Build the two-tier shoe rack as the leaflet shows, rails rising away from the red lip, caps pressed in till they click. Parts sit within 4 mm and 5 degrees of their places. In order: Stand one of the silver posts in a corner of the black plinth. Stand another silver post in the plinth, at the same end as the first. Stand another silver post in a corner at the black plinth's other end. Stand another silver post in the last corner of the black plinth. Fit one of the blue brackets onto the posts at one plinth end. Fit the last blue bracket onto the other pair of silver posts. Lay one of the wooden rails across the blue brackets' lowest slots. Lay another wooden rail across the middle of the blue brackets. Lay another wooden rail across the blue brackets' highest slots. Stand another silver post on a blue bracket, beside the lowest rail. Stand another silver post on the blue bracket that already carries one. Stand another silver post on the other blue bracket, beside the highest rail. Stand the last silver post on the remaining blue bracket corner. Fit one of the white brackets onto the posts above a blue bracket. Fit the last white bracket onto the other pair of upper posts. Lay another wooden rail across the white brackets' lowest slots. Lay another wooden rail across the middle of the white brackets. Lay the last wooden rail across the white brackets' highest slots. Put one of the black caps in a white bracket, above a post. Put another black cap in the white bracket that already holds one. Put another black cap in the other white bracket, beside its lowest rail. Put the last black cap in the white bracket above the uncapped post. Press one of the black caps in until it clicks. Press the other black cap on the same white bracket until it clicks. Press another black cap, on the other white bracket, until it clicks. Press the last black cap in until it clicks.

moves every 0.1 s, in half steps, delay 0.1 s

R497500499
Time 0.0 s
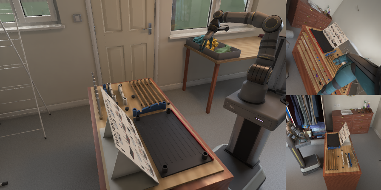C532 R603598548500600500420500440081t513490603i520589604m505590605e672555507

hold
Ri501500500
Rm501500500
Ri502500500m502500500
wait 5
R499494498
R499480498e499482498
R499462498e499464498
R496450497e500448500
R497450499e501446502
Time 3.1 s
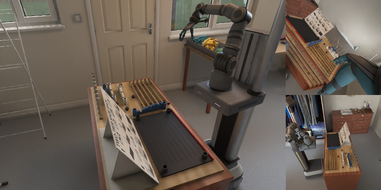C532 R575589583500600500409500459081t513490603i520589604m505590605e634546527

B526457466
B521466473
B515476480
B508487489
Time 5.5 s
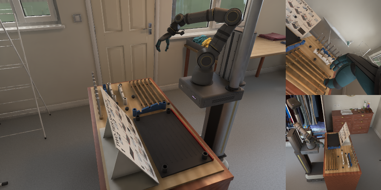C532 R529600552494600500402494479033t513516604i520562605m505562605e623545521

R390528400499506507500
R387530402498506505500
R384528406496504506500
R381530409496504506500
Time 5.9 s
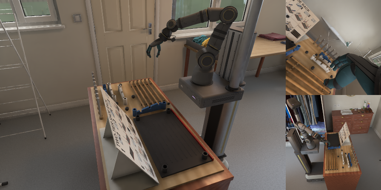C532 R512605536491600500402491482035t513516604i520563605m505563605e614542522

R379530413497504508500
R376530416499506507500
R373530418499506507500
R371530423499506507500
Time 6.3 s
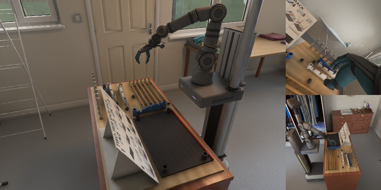C532 R494610523489599499402489485035t513516604i520563605m505563605e597539522

R369530424499506507500
R367532430499506507500
R364532433499506507500
R363532438499504507500
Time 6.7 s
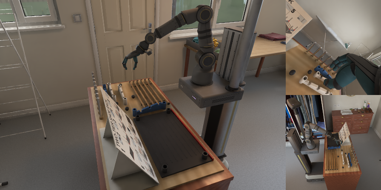C532 R474615511486599499402486489035t513515604i520563605m505563605e578540520

R363532443499504507500
R362534450499506507500
R361536453499506507500
R360538460499506507500
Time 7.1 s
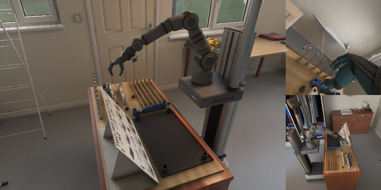C532 R453620502484599499402484492035t513515604i520563605m505563605e559549515

R362538465501504506500
R379536473501504506500
R403532481501504506500
R434526488
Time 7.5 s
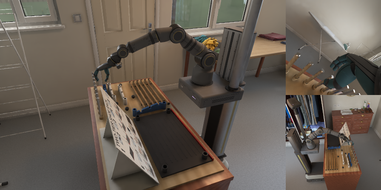C532 R432627496482598499402482495035t513515604i520563605m505563605e542566510

R459518494
R479512495
hold
hold
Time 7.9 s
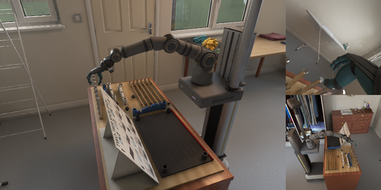C532 R423630495480598499402480496035t513515604i520563605m505563605e535577509

hold
hold
R503532501
R506566499
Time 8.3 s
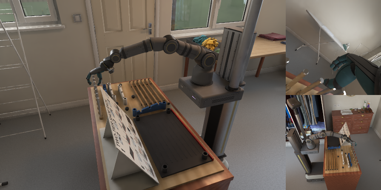C532 R423631495480598499402480496035t513515604i520563605m505563605e535578509

R506594499
R504598500
R503584501
R501562502
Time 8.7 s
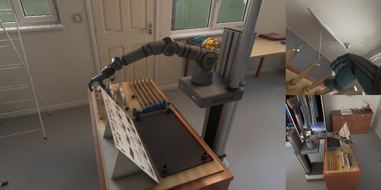C532 R424644494480598499402480496035t513515604i520563605m505563605e534581508

R501536502
hold
hold
hold
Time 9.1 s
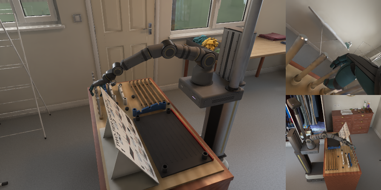C532 R424650495480598499402480496035t513515604i520563605m505563605e533584507

hold
Rt500505501i499498501m498497501
Rt500507500i499495499m498495499
Rt500509499i500495499m499495498
Rt501509499i500495499m500495498
Rt501509499i500495499m500495498
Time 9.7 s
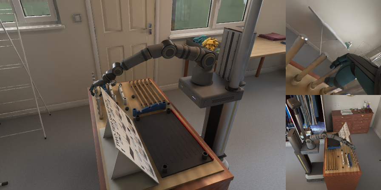C532 R424650495480598499402480496025t513522604i519559604m503559604e533584507

Rt501508498i500495498m500495498
Rt501509498i499495499m500495498
Rt501509498i499495499m500495498
Rt500508498i499495499m500495498
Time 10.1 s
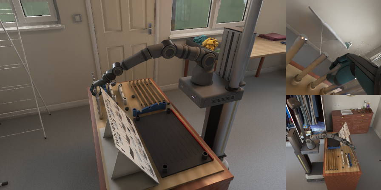C532 R424650495480598499402480496011t514530603i519554603m504554602e533584507

Rt500509497
hold
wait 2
Rt499509497
hold
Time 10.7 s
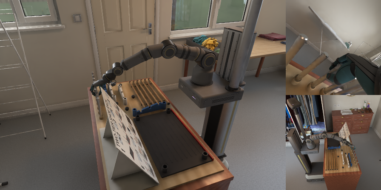C532 R424650495480598499402480496009t514531603i519553603m503553602e533584507

hold
R499492503
R499482503
R499464503
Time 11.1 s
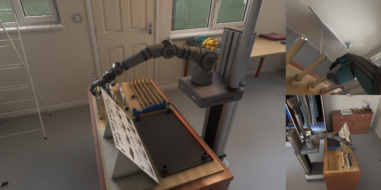C532 R424650495480598499402480496009t514531603i519553603m503553602e533584507

R504448498
R522428491
R548416479
R581422465
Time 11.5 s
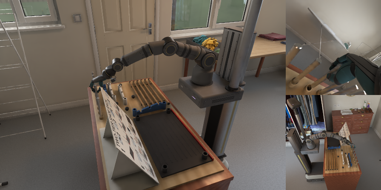C532 R425642494480598499402480496009t514531603i519553603m503553602e534580507

R601440457
R585466465
hold
hold
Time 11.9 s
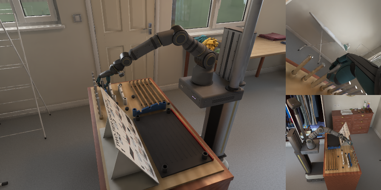C532 R439633488479598499402479496009t514531603i519552603m503553602e545564503

hold
R500498500500500500500
hold
R500498500
hold
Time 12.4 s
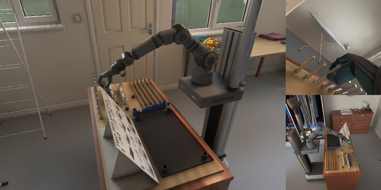C532 R440633488479598499402479496009t514531603i519552603m503553602e547562502

hold
Re497498508
Re496498515
Re495496522
R503498501e497494521
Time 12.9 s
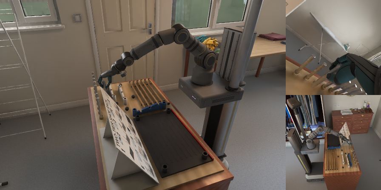C532 R440633488479598499402479496009t514531603i519552603m503553602e547562502

R532494484e521476501
R573488462e555458475
R608484442e585444451
R625482432e602446441
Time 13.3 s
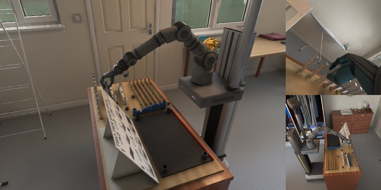C532 R446632484479598499402479496009t514531603i519552603m503553602e549559503

R630482429e609454442
R629486427500498500500
R628488426500496500500
R627488424500490500500
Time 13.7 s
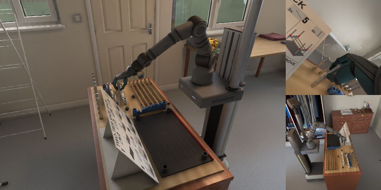C532 R466630473479598499402479495009t514531603i519552603m503553602e565551494

R627490422499488498500
R626492420499484498500
R623494419501484497500
R621494416502482499500
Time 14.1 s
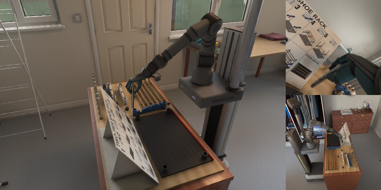C532 R486628460479598497403479489009t514531603i519552603m503553602e582548490

R620494414502482499500
R619496412500482500500
R619496410500482500500
R618498408499482498500
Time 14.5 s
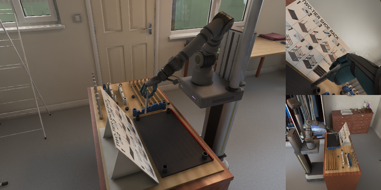C532 R504627447479598496404479479009t514531603i519552603m503553602e596547489

R615498408499482498500
R615500408499482498500
R612500407500482500500
R611502405500482500500e534510497
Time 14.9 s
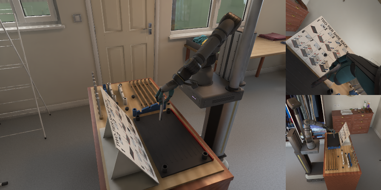C532 R523627432480598494407479470009t514531603i519552603m503553602e606548490

R610504401500482500500e521508494
R607504400500482500500e511508490
R606506399500482500500e507512483
R603506398499482498500e505518475
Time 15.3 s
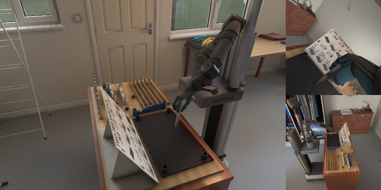C532 R540628416480598492410479461009t514531603i519552603m503553602e611550489

R602510394499482498500e508526467
R597512394499482498500
R585516407499484498500
R569516423499486498500
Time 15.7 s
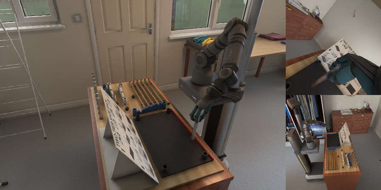C532 R556630399481598491414479453009t514531603i519552603m503553602e612553484

R545516447499490498500
R527516464500492500500
R514512482
hold
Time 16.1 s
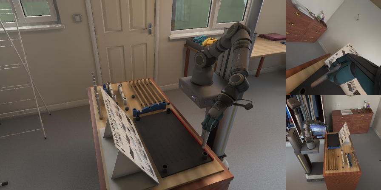C532 R564632390482598490417480448009t514531603i519552603m503553602e614558479

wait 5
R496498502
hold
hold
R500518509496500493500
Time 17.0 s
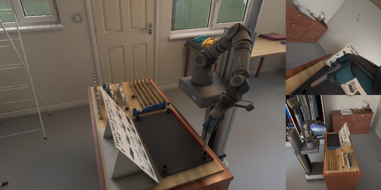C532 R565633389482598490417479448009t514531603i519552603m503553602e614559478

R504536513496500487500
R505548515496500487500
R503546510497500490500
R501536506
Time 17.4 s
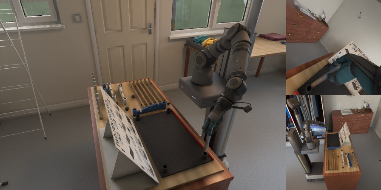C532 R566638391488598488416483448009t514531603i519552603m503553602e614559478

R499526503
hold
hold
hold
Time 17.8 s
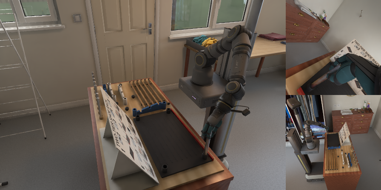C532 R566643391489599487416484448009t514531603i519552603m503553602e615561477

hold
R498522501
R498540501
R498542501
hold
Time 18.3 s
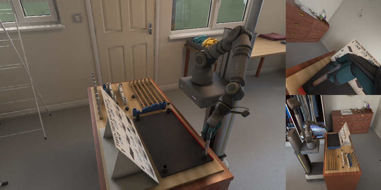C532 R566645391489599487416484448009t514531603i519552603m503553602e615562476

hold
hold
hold
Rt500507498i500497499m500497499
R496494502t500502500i500499500m500499500
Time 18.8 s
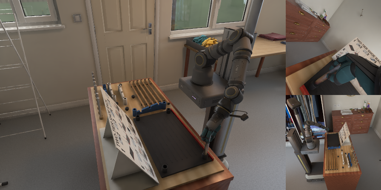C532 R566648391489599487416484448009t514531603i519552603m503553602e616564474

R496490502t500499500i500501500m500501500
R496484502t500499500i500502500
R499468503t500499499i500502500m500502500
R497448504t500498499i500503500m500503500
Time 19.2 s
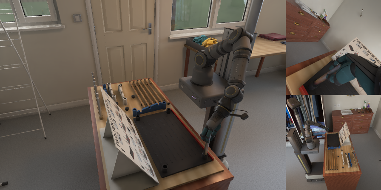C532 R566647391489599487416484448012t514529604i519554603m503554602e616563475

R487418511t500492500i500506501m500507501
R469400520500502500500t500486501i500511501m501511502
R437404540500504500500t499487501i501509501m502509502
R409424560501506502500i501505501m502504502
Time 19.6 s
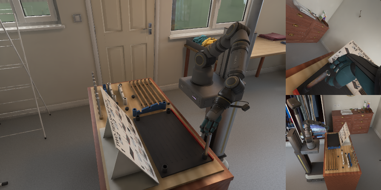C532 R564635392489599487416484448030t513520604i519562604m503563604e613558479

R388446575501506502500
R378462583501508502500t500498500
R374470584501508502500
R373476585501508502500
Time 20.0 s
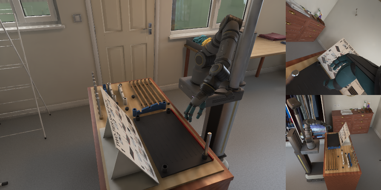C532 R547626404488598488414483451039t513514604i520565605m505565605e606550487

R373480585501506502500
R373482585501506502500
R371484586501506502500
R371486586501508502500
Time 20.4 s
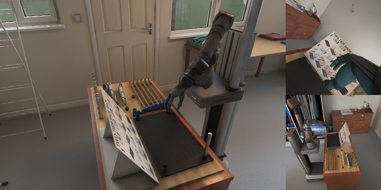C532 R527623417486598489413483454039t513514604i520565605m505565605e598546492

R371488586501508502500
R371490586501508502500
R371492586501506502500
R371492586501506502500
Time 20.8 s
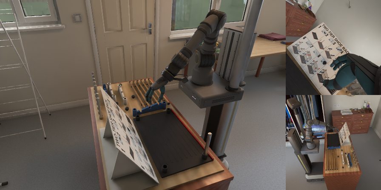C532 R507621430485598490411482458039t513514604i520565605m505565605e589544495

R372492588501506502500
R370494589501508502500
R370496589499508503500
R370498589499508503500
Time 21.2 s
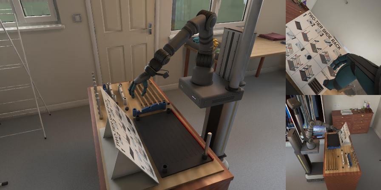C532 R487620443484598491410482461039t513514604i520565605m505565605e578545498

R370502589499508503500
R371502591
R371504591501508502500
R371506591501508502500
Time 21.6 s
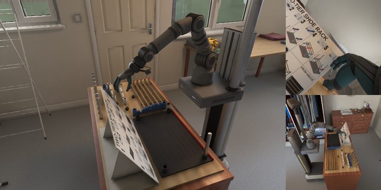C532 R467621456483598492409481464039t513514604i520565605m505565605e565548503

R370510589499508503500
R372516588499506503500
R373522587499506503500
R379526584500506504500
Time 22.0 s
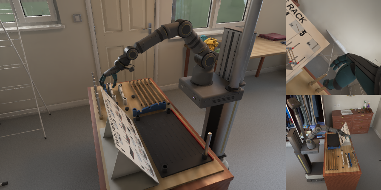C532 R447622470482598493407480467039t513514604i520565605m505565605e551556508

R395532572501506502500
R418536556501506502500
R447536537
R470530521
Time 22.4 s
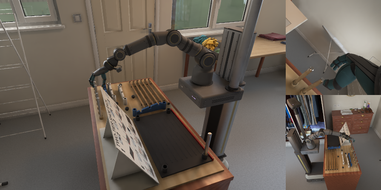C532 R431627481481598494407480470039t513514604i520565605m505565605e539569513

R487518509499502503500
hold
R498502501
hold
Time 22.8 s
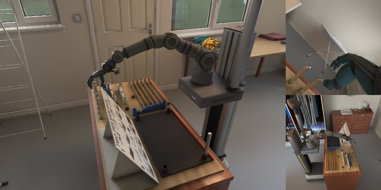C532 R428631483480598494406479471039t513514604i520565605m505565605e536574513

hold
hold
hold
R503500501
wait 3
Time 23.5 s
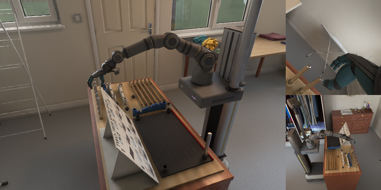C532 R428631483480598494406479471039t513514604i520565605m505565605e536574513

hold
R501532497t500502500i500499500m500499500
R502566495t500506500i500497500m500497500
R501594493t500501500i500499500m500499500
R500598496t500505500i500497500m500497500
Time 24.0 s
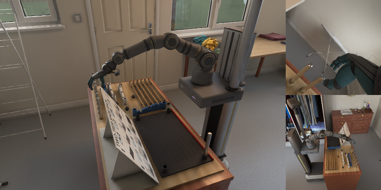C532 R429634483480598494406479471036t513515604i520564605m505564605e535575513

R502582499t500499500i500499500m501500500
R501562502
R501536502i500501500m500501500
hold
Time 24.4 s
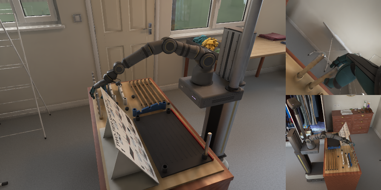C532 R429648482480598494406479471033t513517604i520562605m506563605e533581513

Rt500499500
hold
hold
Rt500505501i499498501m498497501
Rt500508499i500495499m498495498
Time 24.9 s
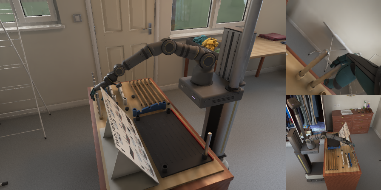C532 R429650482480598494406479471035t513516604i520563605m505563605e533582513

Rt501509499i500495499m499495498
Rt501509499i500495499m499495498
Rt501508499i499495499m500495498
Rt501508499i499495499m500495498
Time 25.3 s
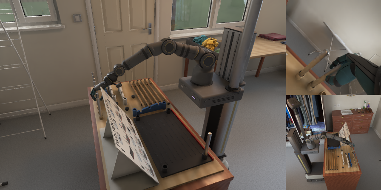C532 R429650482480598494406479471019t513526604i519557604m503557603e533582513

Rt501508498i500495499m500495498
Rt501508498i500495499m500495498
Rt500509498i500495499m500495498
Rt500509497i499495498
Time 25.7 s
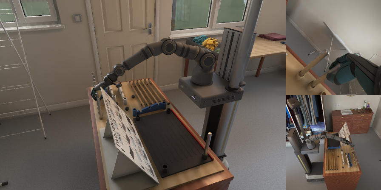C532 R429650482480598494406479471010t514531603i519554604m503553602e533582513

Rt499509497
hold
hold
R500492500
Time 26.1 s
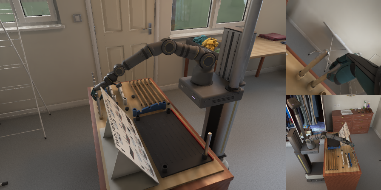C532 R429650482480598494406479471009t514531603i519553603m503553601e533582513

R500484500
R500466500
R501448502
R501414502500496500500
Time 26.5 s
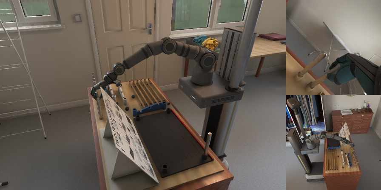C532 R429648482480598494406479471009t514531603i519553603m503553601e533581513

R503384501500494500500
R514368497500490500500
R529370495500490500500
R529406495500492500500
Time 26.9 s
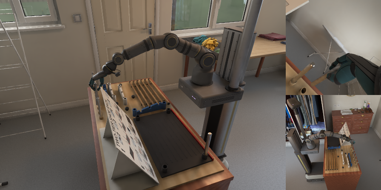C532 R429631482480598493407479468009t513531603i519553603m503552601e536574514

R519446497
hold
hold
hold
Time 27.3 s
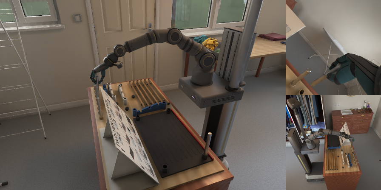C532 R432622481480598493408479466009t513531603i519553603m503552601e539568515

hold
R540482487500496500500
R581466474500490500500
R617458458500488500500
R633464448500486500500
